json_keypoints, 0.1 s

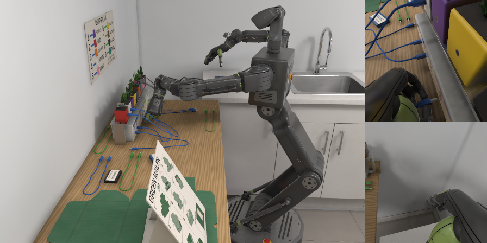R 430 -300 198, 11 41 -91, 96 -27 0, 96, tips 15 -12 123, 21 106 124, 4 106 125, -13 107 122, -28 104 102. L 603 279 20, 46 1 -89, 41 -89 21, 2, tips 17 -34 106, 19 -57 109, 7 -45 62, -10 -43 56, -22 -42 51. Base. Camera -237 1729 764, 36 -84 -41, -92 -39 -1
{"right": {"points": [416.2, -348.8, 307.0, 374.1, -284.1, 198.3, 485.8, -315.3, 198.3], "thumb": [14.9, -12.1, 123.0], "index": [21.1, 105.7, 124.2], "middle": [4.0, 106.3, 125.3], "ring": [-12.5, 106.7, 121.6], "little": [-28.1, 104.4, 102.2]}, "left": {"points": [547.4, 278.7, 126.0, 607.5, 269.7, 21.9, 598.6, 289.1, 17.4], "thumb": [16.8, -34.2, 106.2], "index": [18.9, -57.0, 108.5], "middle": [6.7, -45.1, 62.5], "ring": [-9.8, -42.6, 55.5], "little": [-21.8, -41.9, 50.7]}, "base": [0.0, 0.0, 0.000]}

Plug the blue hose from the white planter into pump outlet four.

{"right": {"points": [416.5, -348.5, 307.0, 374.3, -283.7, 198.4, 486.0, -314.9, 198.3], "thumb": [14.9, -12.0, 123.1], "index": [21.1, 105.6, 124.2]}, "left": {"points": [552.7, 284.3, 123.3, 610.5, 273.8, 18.2, 602.7, 291.7, 14.0], "thumb": [18.4, -40.0, 104.2], "index": [19.9, -50.7, 105.2], "middle": [6.7, -45.1, 62.4], "ring": [-10.1, -41.9, 56.1], "little": [-21.5, -41.9, 50.7]}, "base": [0.1, 0.0, 0.000]}
